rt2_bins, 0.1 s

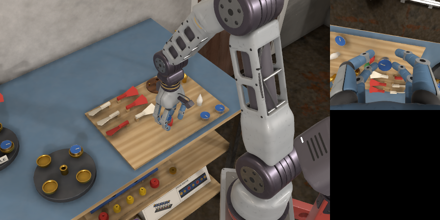R 568 -267 921, 0 0 -100, 56 83 0, 45, tips 18 -31 147, 18 31 147, -18 24 149, -18 -25 150. Camera 484 620 1906, 8 -68 -73, -99 -12 0

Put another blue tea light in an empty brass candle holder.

0 142 139 128 128 127 125 163 128 128 128 128 128 128 128 128 128 128 128 128
